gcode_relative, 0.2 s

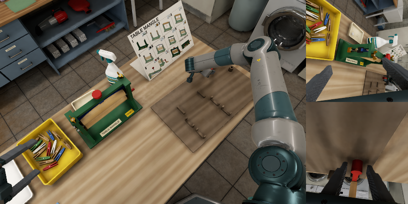R 276 -891 35, -37 -61 -71, 86 -52 0, 49. L 797 -77 299, 1 -79 -62, 1 -62 79, 128. Base. Camera 313 -73 994, 20 -45 -87, -94 -34 -4

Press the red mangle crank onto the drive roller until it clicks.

T1 G91 G1 X-0.3 Y-1.2 Z0.3
